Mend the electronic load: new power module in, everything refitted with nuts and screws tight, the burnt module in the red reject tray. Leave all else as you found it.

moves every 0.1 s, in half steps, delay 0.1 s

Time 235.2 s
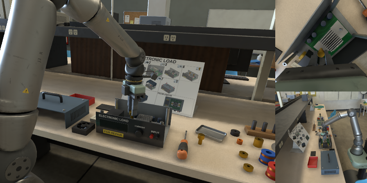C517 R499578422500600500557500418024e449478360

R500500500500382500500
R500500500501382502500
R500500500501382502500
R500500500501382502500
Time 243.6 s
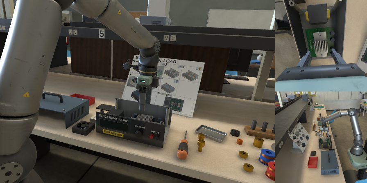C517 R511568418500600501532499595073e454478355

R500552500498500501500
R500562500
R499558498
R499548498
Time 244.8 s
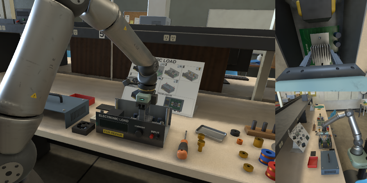C517 R511585418499600500532500595059e460481359

R500500500500500500490
R500500500500500500490
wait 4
R500474500
R500446500
R499418498
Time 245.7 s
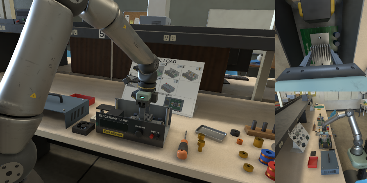C517 R511581418499600500532500595059e459481359

R497406502
R478416505
R455440514
R428468522
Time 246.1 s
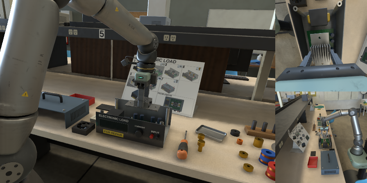C517 R508564419500600500532500595059e453478354

R408488528
R399498529
R397500530
R398500531
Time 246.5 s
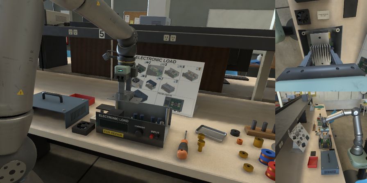C517 R488561425500600500532500595059e445476351

R398498531
R397498530
R397498530
R400498530
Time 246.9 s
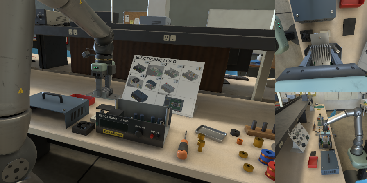C517 R465561432500600500532500595059e439475350

R400500530
R397500530
R397498530
R399498529
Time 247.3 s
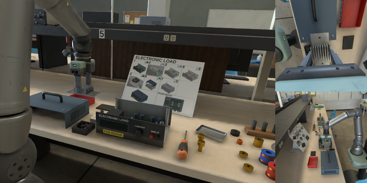C517 R443561438500600500532500595059e437475352

R400500530
R398500531
R397498530
R397498530502498499500
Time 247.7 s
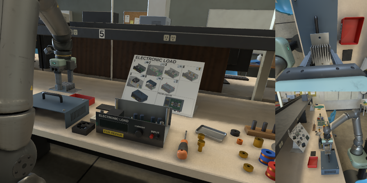C517 R420561445500600500532500595059e436477359

R397498530
R398500531
R400500530e487522560
R399500529
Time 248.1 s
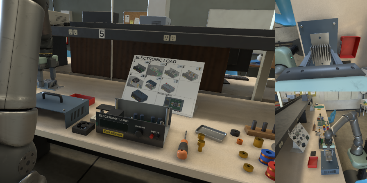C517 R398561452501600500531500595059e433480370

R399498529
R397498530
R398500531
R397500530
